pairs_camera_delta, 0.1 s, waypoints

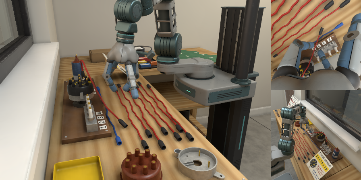R -55 -11 826, -12 94 32, -90 3 -44, 23, tips 0 -21 157, 124 0 138, 0 21 157, -124 0 138. Base. Camera 1283, -2 -93 -36

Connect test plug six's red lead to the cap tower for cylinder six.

position x=+4 y=+22 z=-34 rotation rx=+3.9 ry=-11.7 rz=-5.2 grip=+1 thumb thumb_x=+0 thumb_y=+0 thumb_z=+0 index index_x=+0 index_y=+0 index_z=+0 middle middle_x=+0 middle_y=+0 middle_z=+0 ring ring_x=+0 ring_y=+0 ring_z=+0 | base forward=+0 left=+0 turn_left=+0.0
